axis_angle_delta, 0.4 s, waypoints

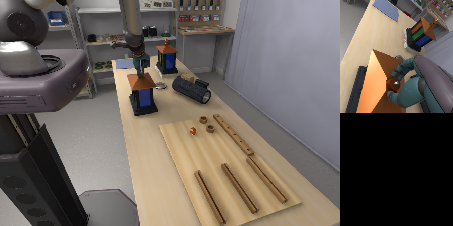R 287 446 195, 2 0 -100, 12 99 0, 31, tips 16 24 124, 24 71 125, 7 70 126, -10 41 57, -22 41 51. Base. Camera 367 -487 578, 7 82 -56, 100 -8 1

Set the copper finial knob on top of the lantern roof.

position: 0.0 0.0 0.6; rotation: -0.86 0.48 0.14 0.1; gripper: 4.0; thumb: -0.1 -0.6 0.0; index: -0.1 0.3 0.0; middle: 0.0 0.5 0.0; ring: 0.0 -0.1 0.7; little: 0.1 -0.2 0.6
base: -0.1 0.0 0.0
